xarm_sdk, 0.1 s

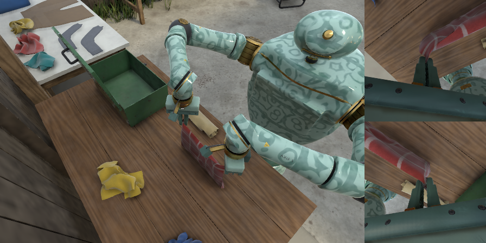R 507 -186 237, 0 0 -100, 70 -71 0, 8. L 510 51 235, -1 1 -100, -71 -70 0, 3. Base. Camera 789 175 863, -36 -47 -81, -78 63 -2
right.set_servo_cartesian([507.1, -185.8, 237.2, -179.8, -0.1, 44.6])
right.set_gripper_position(64)
left.set_servo_cartesian([509.6, 51.3, 234.8, 180.0, 0.9, -45.3])
left.set_gripper_position(20)
base.move(0.0, 0.0, 0.0)

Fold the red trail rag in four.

right.set_servo_cartesian([529.7, -188.5, 220.6, -180.3, 0.0, 44.3])
right.set_gripper_position(31)
left.set_servo_cartesian([533.4, 54.2, 217.2, 180.7, 1.1, -44.9])
left.set_gripper_position(6)
